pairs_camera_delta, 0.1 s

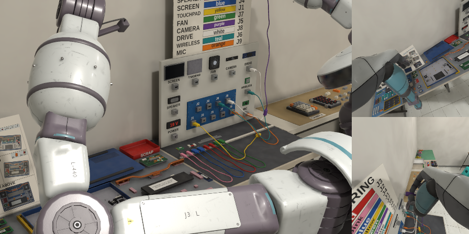R 335 -469 1972, -33 57 76, 83 -21 52, 0, tips 24 44 132, 27 71 135, 9 56 78. L -247 -41 1167, -1 93 38, 63 30 -72, 119, tips 21 14 152, 30 -130 154, 6 -130 154. Base. Camera 887, 1 -93 -38

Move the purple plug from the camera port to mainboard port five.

R: position x=-20 y=+5 z=-6 rotation rx=-0.1 ry=+0.0 rz=-0.1 thumb thumb_x=+2 thumb_y=+12 thumb_z=-6 index index_x=+2 index_y=-12 index_z=-6 middle middle_x=+0 middle_y=+0 middle_z=+0 | L: position x=+0 y=+0 z=+0 | base forward=+0 left=+0 turn_left=+0.0
